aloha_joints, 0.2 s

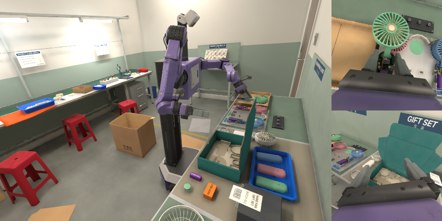R joints 161 21 -76 142 -128 111 136, 310 -439 219, 94 27 -21, 33 -88 34, 94. L joints 82 54 84 128 -115 -84 -79, 505 132 93, 62 -8 -78, -13 -99 0, 45. Torso joints 716. Base. Camera 482 -1141 574, -44 80 -41, 89 44 -11
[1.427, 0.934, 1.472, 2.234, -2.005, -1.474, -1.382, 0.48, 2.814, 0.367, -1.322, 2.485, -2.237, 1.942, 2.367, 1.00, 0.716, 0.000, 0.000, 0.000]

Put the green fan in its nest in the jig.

[1.434, 0.701, 1.469, 2.159, -1.962, -1.610, -1.211, 0.37, 2.815, 0.367, -1.323, 2.484, -2.240, 1.944, 2.368, 1.00, 0.716, 0.000, 0.000, 0.000]
